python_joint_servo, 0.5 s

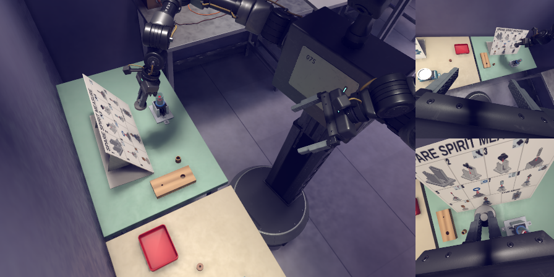R joints 110 62 -120 107 -63 -14 -34, 548 -467 269, 37 -9 -92, -24 -97 0, 14. L joints 126 38 -65 142 -75 15 -4, 390 104 577, 46 -50 -73, -61 -78 16, 110. Torso joints 913. Base. Camera 878 280 1162, -40 -41 -82, -78 63 6
right.servo_j([1.912, 1.084, -2.086, 1.869, -1.106, -0.243, -0.586])
right.gripper.move(0.014)
left.servo_j([2.202, 0.672, -1.129, 2.478, -1.302, 0.262, -0.069])
left.gripper.move(0.110)
torso.move(0.913)
base.move(0.000, 0.000, 0.000)

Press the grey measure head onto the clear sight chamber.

right.servo_j([1.908, 1.074, -2.085, 1.863, -1.106, -0.243, -0.582])
right.gripper.move(0.000)
left.servo_j([2.196, 0.677, -1.131, 2.474, -1.302, 0.260, -0.079])
base.move(-0.035, 0.003, -0.189)
